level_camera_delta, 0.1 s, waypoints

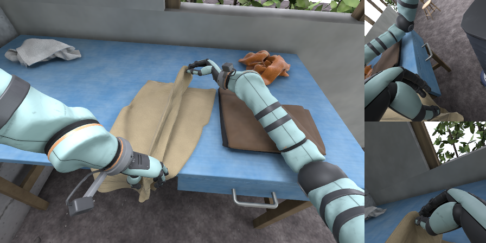R 36 338 508, -95 31 9, 7 -9 99, 0, tips 17 37 103, 18 48 106, 8 47 105. L -64 395 147, -10 99 -2, -96 -11 -24, 27, tips 13 -19 105, 18 -60 106, 3 -59 106. Base. Head -9 34. Camera 1243, 3 76 65, 100 -4 0

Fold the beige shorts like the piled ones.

R500500500500500499500t502533477i498473485m496487492 L490480510503500485504t500504500i500496500m500496500 B500500500 E502500
